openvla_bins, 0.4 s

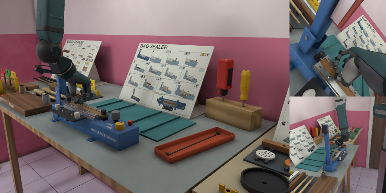R -228 28 928, 8 96 27, 56 -27 79, 0, tips 12 38 106, 25 53 108, 7 44 69. Base. Camera 1138, -1 -96 -26

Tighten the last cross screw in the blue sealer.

128 128 128 128 128 128 0 130 128 127 127 129 127 128 128 128 128 128 128
